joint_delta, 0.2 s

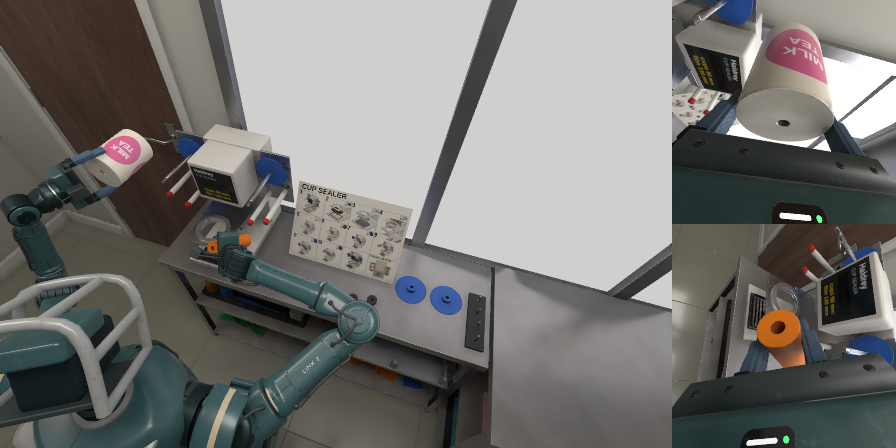R joints 112 42 -92 123 -106 46 -22, 454 4 307, 53 64 -55, 63 14 77, 37. L joints 54 40 9 114 68 -76 -87, 509 298 483, 88 -48 0, 0 0 100, 99. Torso joints 340. Base. Camera -26 -423 1077, 63 12 -76, 22 -97 3

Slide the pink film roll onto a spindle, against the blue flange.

R500502500502499500500491 L498497502503497508496490 B499502500
